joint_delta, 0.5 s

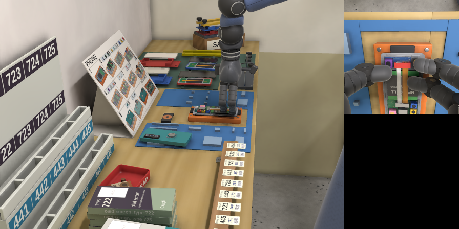R joints 117 48 -125 109 -72 10 27, 731 -351 31, 2 -3 -100, -51 86 -3, 26, tips 0 -25 158, 15 26 160, -15 19 160. Torso joints 550. Camera -144 774 657, 65 -64 -41, -71 -70 -4

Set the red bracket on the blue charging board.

R501500500500499501500498t500503500i500501500m500501500
